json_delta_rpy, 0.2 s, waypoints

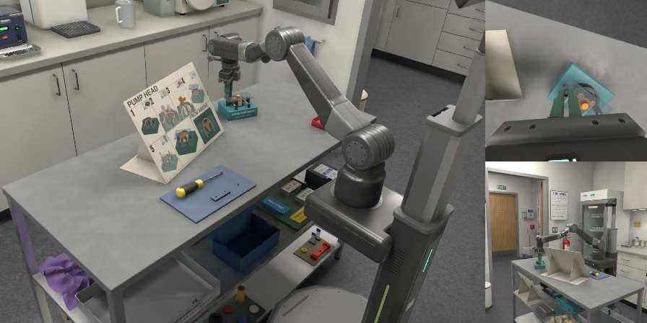R 786 -91 95, 0 0 -100, 41 -91 0, 8. Base. Camera -496 1096 901, 59 -60 -54, -68 -73 6

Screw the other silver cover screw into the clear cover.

{"arm": {"position": {"x": 0.1, "y": -0.2, "z": 0.1}, "rotation": {"roll": 0.0, "pitch": -0.4, "yaw": 0.0}, "grip": 0.21}}
